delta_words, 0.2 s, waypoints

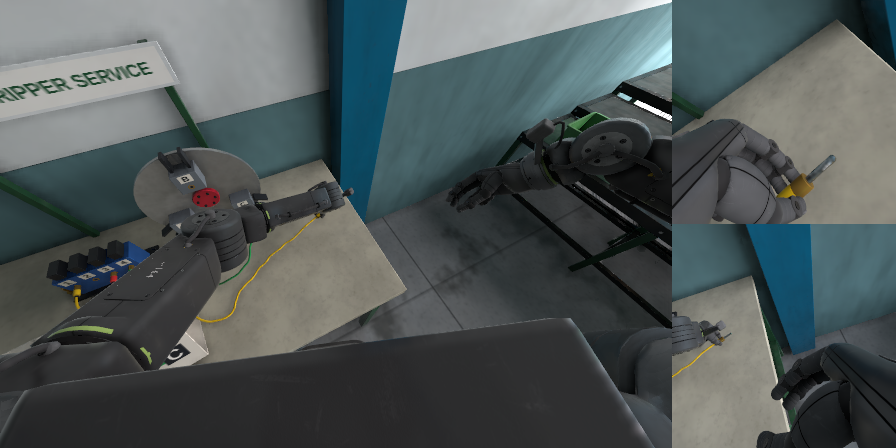R 242 357 274, -68 65 -35, 7 53 84, 27, tips 13 19 104, 20 59 106, 5 59 105, -8 34 55, -18 33 50. L -59 647 452, 8 100 -3, 67 -7 -74, 9, tips 13 -28 104, 20 -50 105, 4 -50 105, -9 -35 48, -18 -34 44. Base. Camera 702, 0 85 53, 100 0 0

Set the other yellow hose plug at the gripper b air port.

R left 1 tipaway 0t500500500i499501499m500500500r500500499l500499500 L left 17 up 69 near 5 tipnear 6 ccw 4 tipright 14 close 9t503480492i499510496m500510495r500499499l500499499 B500500500
